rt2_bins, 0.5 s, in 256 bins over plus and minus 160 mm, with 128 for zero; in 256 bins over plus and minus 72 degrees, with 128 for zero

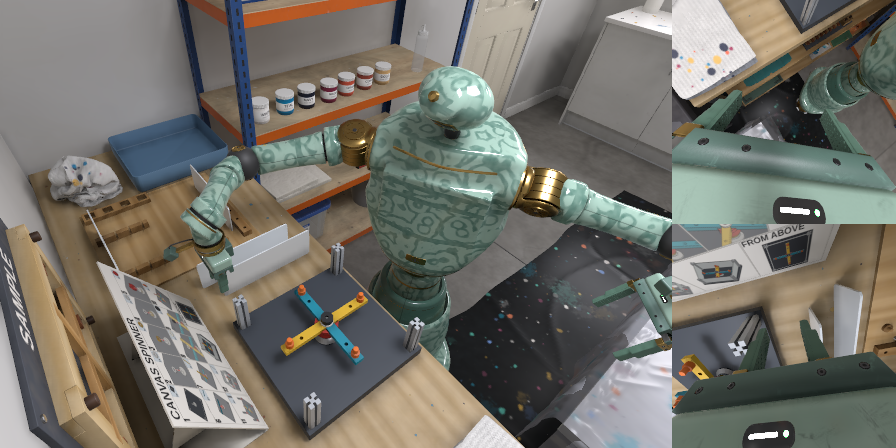R 513 -417 144, 0 -1 -100, -48 -88 1, 44. L 361 411 274, 15 -54 -83, -96 -27 1, 110. Base. Camera 986 63 934, -68 -26 -68, -40 92 4

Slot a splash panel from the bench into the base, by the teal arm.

0 105 132 126 128 128 128 205 128 128 128 128 128 128 0 128 128 128
